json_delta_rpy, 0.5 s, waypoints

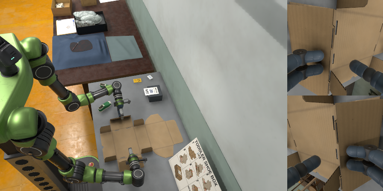R 480 -158 80, 0 55 -83, 0 -83 -55, 37, tips 0 -30 130, 12 25 131, -12 24 130. L 481 167 80, 0 -55 -83, 0 -83 55, 37, tips 0 29 129, 12 -24 131, -12 -24 131. Base. Camera 375 -738 1444, 18 61 -77, 97 -25 3

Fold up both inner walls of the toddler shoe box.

{"right": {"position": {"x": -0.7, "y": -23.6, "z": -15.4}, "rotation": {"roll": 0.8, "pitch": -0.1, "yaw": -0.1}, "grip": 0.61, "thumb": {"thumb_x": 0.0, "thumb_y": -16.7, "thumb_z": 16.3}, "index": {"index_x": 0.0, "index_y": 20.7, "index_z": 16.1}, "middle": {"middle_x": 0.0, "middle_y": 26.0, "middle_z": 18.8}}, "left": {"position": {"x": -0.9, "y": 23.5, "z": -14.8}, "rotation": {"roll": -0.8, "pitch": -0.1, "yaw": 0.0}, "grip": 0.66, "thumb": {"thumb_x": 0.0, "thumb_y": 16.5, "thumb_z": 15.7}, "index": {"index_x": 0.0, "index_y": -29.8, "index_z": 18.4}, "middle": {"middle_x": 0.0, "middle_y": -29.3, "middle_z": 18.5}}, "base": {"forward": 0.2, "left": -0.5, "turn_left": 0.0}}
